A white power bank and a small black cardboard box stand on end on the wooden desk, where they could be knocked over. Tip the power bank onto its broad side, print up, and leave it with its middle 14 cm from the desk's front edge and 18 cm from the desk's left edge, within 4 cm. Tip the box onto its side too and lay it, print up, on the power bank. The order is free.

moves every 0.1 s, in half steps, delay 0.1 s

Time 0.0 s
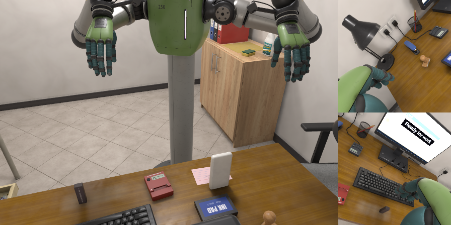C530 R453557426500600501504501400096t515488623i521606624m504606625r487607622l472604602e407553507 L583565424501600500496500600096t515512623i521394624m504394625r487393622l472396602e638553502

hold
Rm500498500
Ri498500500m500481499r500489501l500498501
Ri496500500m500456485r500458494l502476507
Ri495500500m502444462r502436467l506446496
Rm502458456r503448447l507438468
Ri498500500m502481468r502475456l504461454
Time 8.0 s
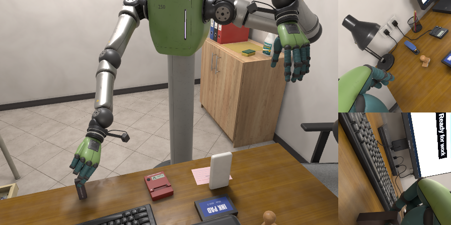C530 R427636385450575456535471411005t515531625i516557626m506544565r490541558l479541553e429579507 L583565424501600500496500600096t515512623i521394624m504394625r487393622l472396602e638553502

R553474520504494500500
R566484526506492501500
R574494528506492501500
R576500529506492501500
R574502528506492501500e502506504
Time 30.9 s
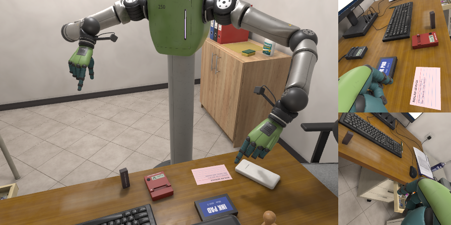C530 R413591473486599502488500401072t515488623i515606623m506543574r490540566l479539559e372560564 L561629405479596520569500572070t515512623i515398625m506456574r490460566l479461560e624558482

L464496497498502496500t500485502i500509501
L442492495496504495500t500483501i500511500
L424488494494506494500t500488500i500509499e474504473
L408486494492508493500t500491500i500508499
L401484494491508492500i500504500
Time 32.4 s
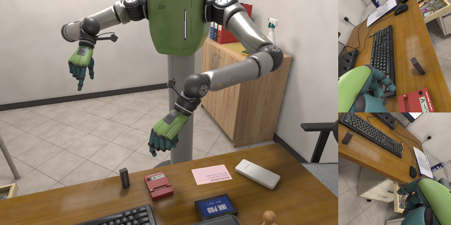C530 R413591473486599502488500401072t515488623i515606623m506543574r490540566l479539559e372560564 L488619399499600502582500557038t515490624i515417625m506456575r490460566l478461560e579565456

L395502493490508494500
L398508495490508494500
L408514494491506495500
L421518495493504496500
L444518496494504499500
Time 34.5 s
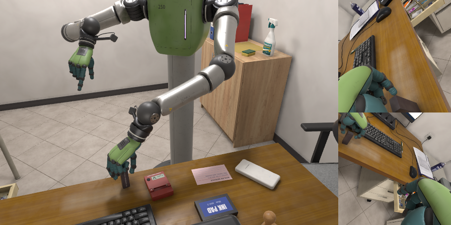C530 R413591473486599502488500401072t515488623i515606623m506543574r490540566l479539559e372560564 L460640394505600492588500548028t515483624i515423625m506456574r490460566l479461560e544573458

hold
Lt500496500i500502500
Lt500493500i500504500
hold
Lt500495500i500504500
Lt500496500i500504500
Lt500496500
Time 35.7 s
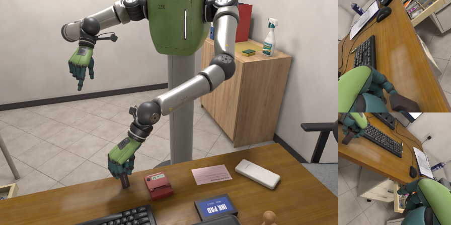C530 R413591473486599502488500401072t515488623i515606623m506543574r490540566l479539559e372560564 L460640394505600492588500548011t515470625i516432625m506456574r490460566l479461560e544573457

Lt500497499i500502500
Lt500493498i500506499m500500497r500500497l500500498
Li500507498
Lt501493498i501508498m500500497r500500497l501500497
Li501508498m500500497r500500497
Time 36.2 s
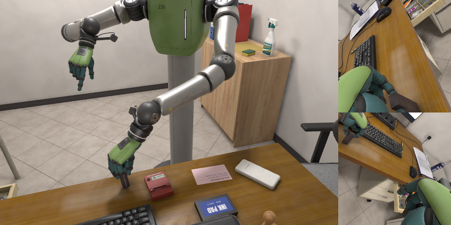C530 R413591473486599502488500401072t515488623i515606623m506543574r490540566l479539559e372560564 L460640394505600492588500548008t515468624i515433625m506456571r490460563l479461557e544573457

Lm500500497r500500497l501499498
Lt500493498m500500497r500500497l500500498
hold
L500498500m500500497r500499498l500500498
L506486501e514490492
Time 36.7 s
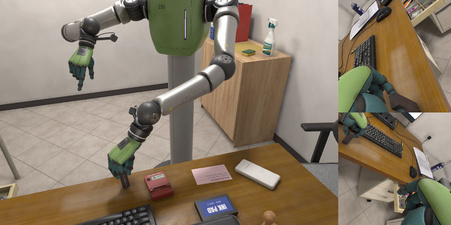C530 R413591473486599502488500401072t515488623i515606623m506543574r490540566l479539559e372560564 L460640394505600492588500548008t515468624i515433625m506456567r490460560l479461554e544573457

L514470504498500499500
L533454508495498497500m500499498r499499498l500499499
L548450513491496495500
L572458513486492492500
L588474513483492490500
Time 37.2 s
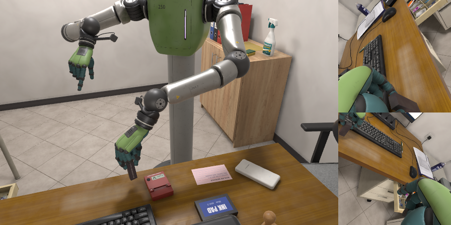C530 R413591473486599502488500401072t515488623i515606623m506543574r490540566l479539559e372560564 L468630395507599487587500550009t515468624i515433625m506455564r490459558l478459553e556569455

L600488512481490489500
L603496511481490489500
L602500513482490487500
L600502512484490488500e579490520
L599502511484490488500
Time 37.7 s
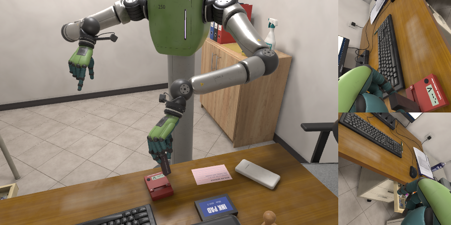C530 R413591473486599502488500401072t515488623i515606623m506543574r490540566l479539559e372560564 L498627398521593470581501558009t515468624i515433625m506455564r490459558l478459553e585568458

L602502510483490485500
L599502511483492485500
L602502510483490485500
L602502510483490485500
L602502510483490485500
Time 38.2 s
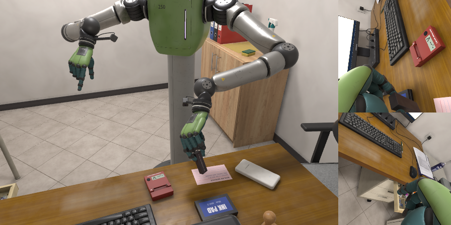C530 R413591473486599502488500401072t515488623i515606623m506543574r490540566l479539559e372560564 L526627401536583458576500565009t515468624i515433625m506455564r490459558l478459553e605565467

L602502510483490485500e558478532
L600502509484490483500
L600504509484490483500
L602508510484490483500
L597514510486490485500
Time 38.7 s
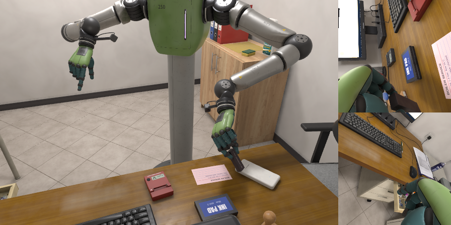C530 R413591473486599502488500401072t515488623i515606623m506543574r490540566l479539559e372560564 L555627404551570450570500571009t515468624i515433625m506455564r490459558l478459553e619560477

L593524509486490485500
L576530509488492488500
L560534506492494490500
L540530503494496491500
L524522503496498495500
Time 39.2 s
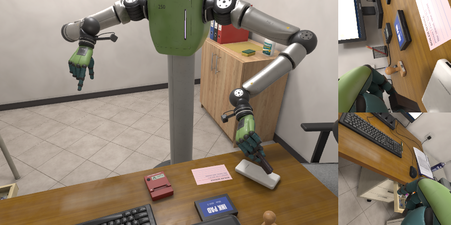C530 R413591473486599502488500401072t515488623i515606623m506543574r490540566l479539559e372560564 L574634405561559447566500575009t515468624i515433625m506455564r490459558l478459553e624559483

L511512502
hold
hold
hold
L495512504
L489524510498498499500
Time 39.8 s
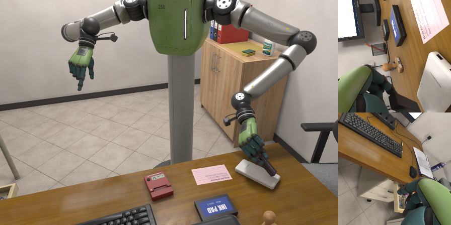C530 R413591473486599502488500401072t515488623i515606623m506543574r490540566l479539559e372560564 L575636406562558447565500576009t515468624i515433625m506455564r490459558l478459553e624560483

L485528514
L483524516e485516491
L483526516
L483528513
L486530512
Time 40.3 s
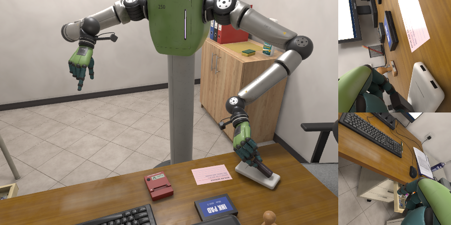C530 R413591473486599502488500401072t515488623i515606623m506543574r490540566l479539559e372560564 L572642409562557447565500576009t515468624i515433625m506455564r490459558l478459553e621564482

L490526508
L494522506
L495514504
L496506502
hold
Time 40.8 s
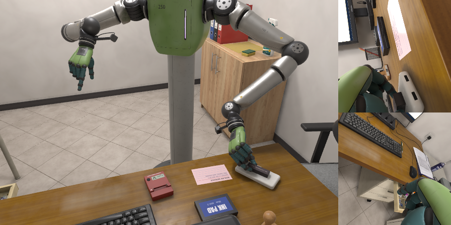C530 R413591473486599502488500401072t515488623i515606623m506543574r490540566l479539559e372560564 L569648411562557447565500576009t514468624i515433625m506455564r490459558l478459553e618569481

L500504500t503493499r500499500l500499499
hold
Lt503495499i501505499
Lt501498500i500502500l500501500
L500502500503500499500t500500499i500499500r500501500l500501501
L500500500t500501500i500499500
L500494500t500502500i500498500
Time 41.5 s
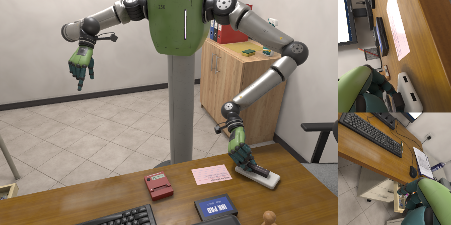C530 R413591473486599502488500401072t515488623i515606623m506543574r490540566l479539559e372560564 L569649412563557447565499576011t513469624i515432625m506455564r490459558l478459553e618569481

L496484502t500503500i500498500
L490470508t500507500i500494500m500500502r500500501l501500501
L482456517t501514500i500489500m500501505r500500502
L476444525503500502500t501518500i500485500m500501507r500501506l500500502
L465438535506500506500t501519500i500483500m500501507l501502503
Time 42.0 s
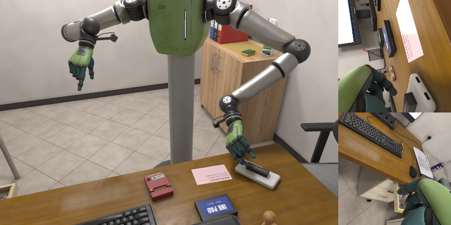C530 R413591473486599502488500401072t515488623i515606623m506543574r490540566l479539559e372560564 L565639415562558448565499576029t514482625i515421625m506456569r490459560l478459554e620566481

L457434544508500510500t501519500i500482500m500500505r500501504l501502503
L452436553510500511500t500519500i500482499r500500502l501501503e504480493
L450442552510500511500t500518498i500485498r500500502
L453450547510500511500t500512498m500500501l500500502
L462458540508500510500l500500502
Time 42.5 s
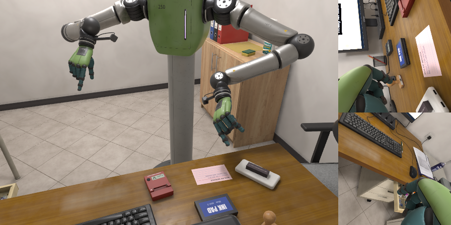C530 R413591473486599502488500401072t515488623i515606623m506543574r490540566l479539559e372560564 L552623428556568453565500576069t515510624i515395624m506456574r490460565l479461558e621562480

L474468528506500506500r500500501
L481480519504500505500
L489490510
hold
hold
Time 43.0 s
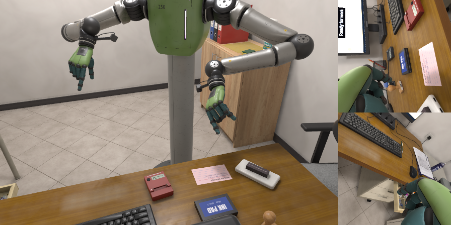C530 R413591473486599502488500401072t515488623i515606623m506543574r490540566l479539559e372560564 L548618433553572455565500576072t515512623i515394624m506456574r490460566l478461559e620562479

hold
hold
hold
hold
hold
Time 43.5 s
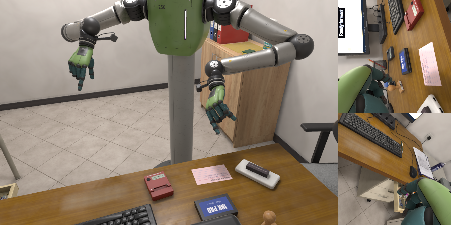C530 R413591473486599502488500401072t515488623i515606623m506543574r490540566l479539559e372560564 L548619432553572455565500576072t515512623i515394624m506456574r490460566l478461559e620562479

hold
hold
hold
hold
hold
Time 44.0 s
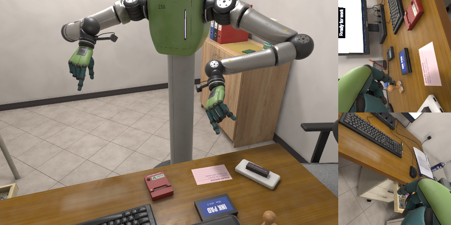C530 R413591473486599502488500401072t515488623i515606623m506543574r490540566l479539559e372560564 L548619432553572455565500576072t515512623i515394624m506456574r490460566l478461559e620562479

done
